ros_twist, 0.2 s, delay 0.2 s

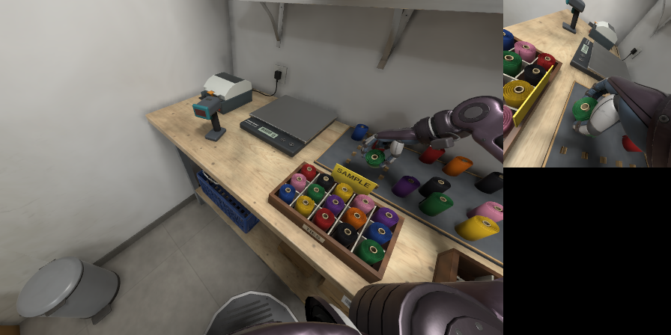R 372 -463 115, -4 12 -99, 95 31 0, 38, tips 13 12 104, 20 62 105, 5 64 105, -9 36 47, -18 35 43. Base. Camera 127 -25 458, 66 -18 -73, -27 -96 0

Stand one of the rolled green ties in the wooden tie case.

twist: {linear: {x: 0.012, y: -0.029, z: -0.002}, angular: {x: 0.48, y: 0.08, z: -0.53}}
gripper: {position: 0.023}
thumb: {thumb_x: 0.000, thumb_y: 0.000, thumb_z: 0.000}
index: {index_x: 0.000, index_y: 0.000, index_z: 0.000}
middle: {middle_x: 0.000, middle_y: 0.000, middle_z: 0.000}
ring: {ring_x: 0.000, ring_y: 0.000, ring_z: 0.000}
little: {little_x: 0.000, little_y: 0.000, little_z: 0.000}
cmd_vel: {linear: {x: 0.000, y: 0.000}, angular: {z: 0.00}}
